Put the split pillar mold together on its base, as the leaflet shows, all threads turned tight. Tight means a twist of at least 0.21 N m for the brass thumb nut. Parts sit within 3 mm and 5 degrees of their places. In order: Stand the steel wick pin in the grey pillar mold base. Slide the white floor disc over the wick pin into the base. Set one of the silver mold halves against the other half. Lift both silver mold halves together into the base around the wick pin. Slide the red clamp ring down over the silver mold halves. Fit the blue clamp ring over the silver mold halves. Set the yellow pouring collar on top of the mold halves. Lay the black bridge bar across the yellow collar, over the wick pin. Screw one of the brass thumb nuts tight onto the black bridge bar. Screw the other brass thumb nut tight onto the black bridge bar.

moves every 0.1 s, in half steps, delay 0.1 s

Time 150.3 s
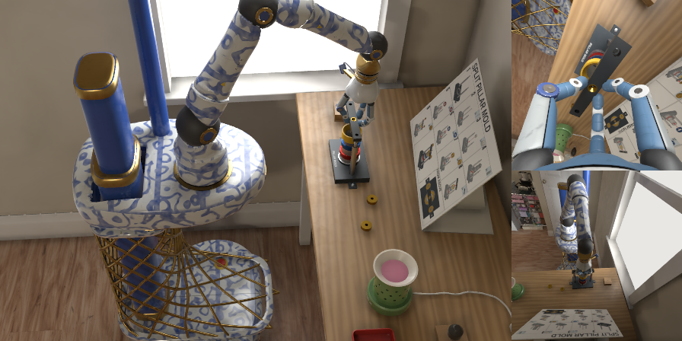C549 R562838596493600499600507505022t500476647i513510645m487510645e496737585

R499508498
R499510498
R500510500
R500510500
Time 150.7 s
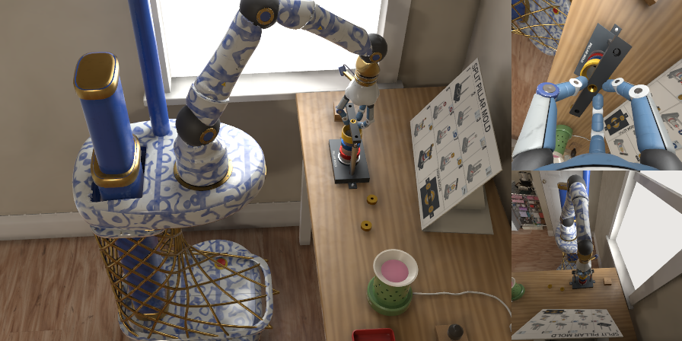C549 R562840596493600499600507505022t500476647i513510645m487510645e496737585

R500510500
R500510500
R500510500
R499510498
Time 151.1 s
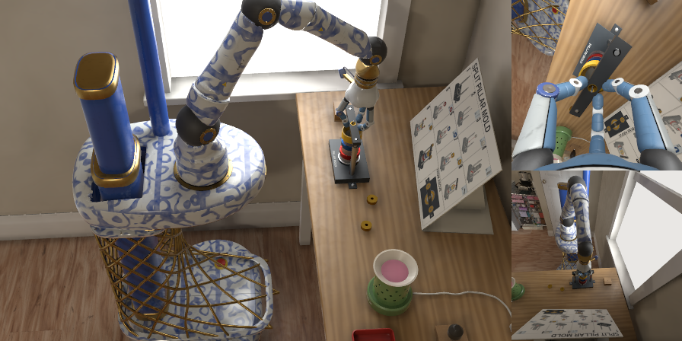C549 R562843596493600499600507505022t500476647i513510645m487510645e497738586

R499510498
R500508500
R500508500
R500510500
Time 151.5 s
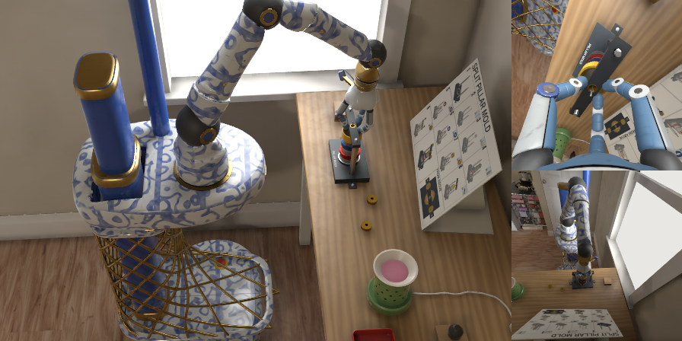C549 R562845596493600499600507505022t500476647i513510645m487510645e498739586

R500510500
hold
hold
hold
Rt500507497i497496498m502496498
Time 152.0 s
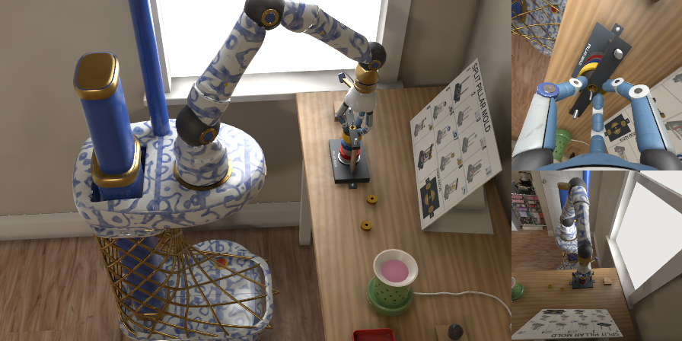C549 R562846596493600499600507505022t500476647i513510645m487510645e499739586

R500498500t500502498i503499500m497499500
Rt500496499i510503501m490503501
R500496500t500494500i512505501m488505502
Rt500494500i512505501m488505501
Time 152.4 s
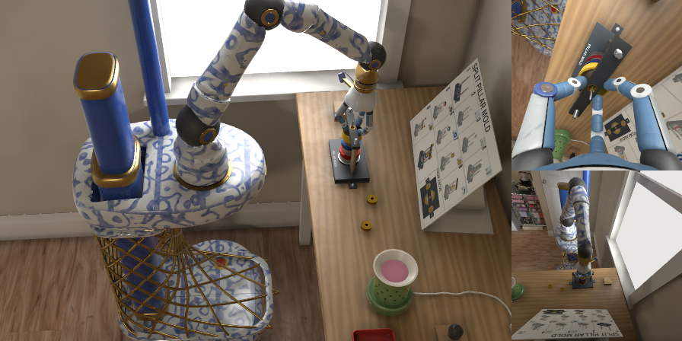C549 R562846596493600499600507505030t500474646i518511646m482511645e499739586

Rt500497500m494503501
Ri502501500m498501500
hold
R500496500t500499500i501500500m499501500
R500478500500500496500
